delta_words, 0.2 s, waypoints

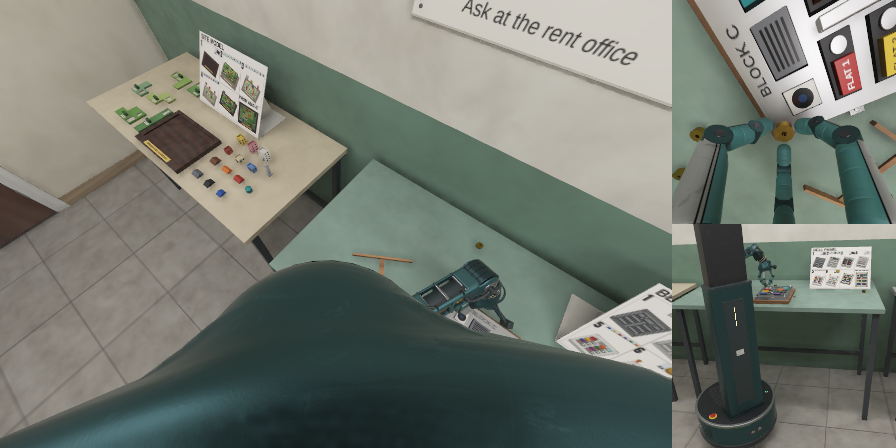R 399 791 149, -1 100 -1, -100 -1 10, 31, tips 0 -24 152, 20 12 152, -21 12 153. Base. Head -7 62. Camera 1707, 0 88 47, 100 0 0

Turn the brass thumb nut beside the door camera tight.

R right 1 down 4 away 1 ccw 17 close 1t500501500i500500500m500500500 B500500500
